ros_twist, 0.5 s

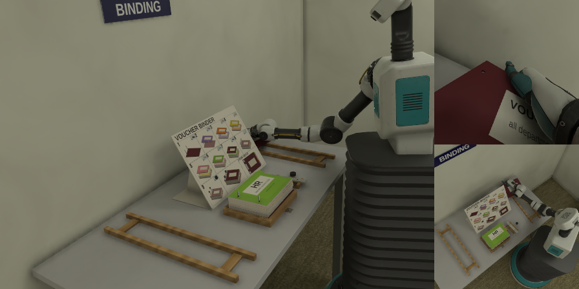R 688 -443 -1, 56 2 -83, 78 -35 52, 0, tips 54 101 77, 23 48 65, 5 49 63, -12 48 65, -29 48 73. Base. Camera 335 1292 696, 22 -91 -36, -97 -20 -9

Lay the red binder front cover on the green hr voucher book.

twist: {linear: {x: -0.026, y: 0.017, z: 0.077}, angular: {x: -0.17, y: 0.34, z: 0.18}}
gripper: {position: 0.000}
thumb: {thumb_x: 0.022, thumb_y: -0.009, thumb_z: 0.005}
index: {index_x: 0.000, index_y: -0.002, index_z: -0.001}
middle: {middle_x: 0.000, middle_y: -0.002, middle_z: 0.000}
ring: {ring_x: 0.000, ring_y: 0.000, ring_z: -0.002}
little: {little_x: 0.000, little_y: -0.004, little_z: -0.006}
cmd_vel: {linear: {x: 0.000, y: 0.000}, angular: {z: 0.000}}
